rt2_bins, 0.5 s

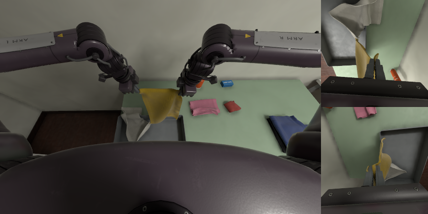R 441 -102 402, 17 15 -97, -98 0 -18, 5. L 456 122 404, 17 -21 -96, 98 1 17, 3. Base. Head 0 62. Camera 121 0 851, 47 0 -88, 0 -100 0

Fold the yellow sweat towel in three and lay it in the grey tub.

0 128 143 135 128 127 130 253 129 142 136 126 127 128 255 128 128 128 128 128
